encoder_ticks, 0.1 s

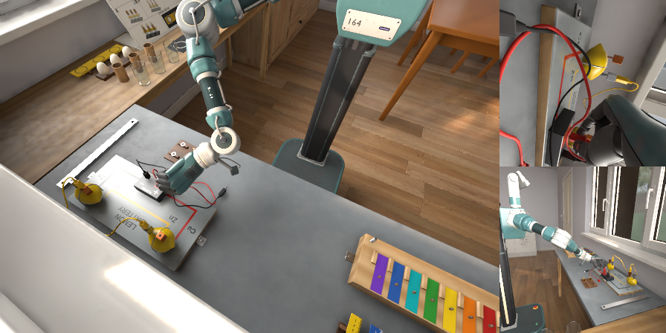R joints 67 44 -104 84 0 -74 44, 637 -346 67, 19 -87 -46, 98 21 0, 0, tips 13 36 124, 16 56 125, 7 45 62, -10 43 56, -22 42 51. Torso joints 660. Base. Camera 829 16 636, -51 -24 -83, -44 90 1
2812,2551,868,3005,2053,1205,2551,0,13,36,124,16,56,125,7,45,62,-10,43,56,-22,42,51,660,0,0,2048

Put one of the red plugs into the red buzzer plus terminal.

2800,2549,865,2993,2051,1215,2559,0,20,65,110,22,27,110,7,45,63,-10,43,55,-21,41,51,660,0,0,2048
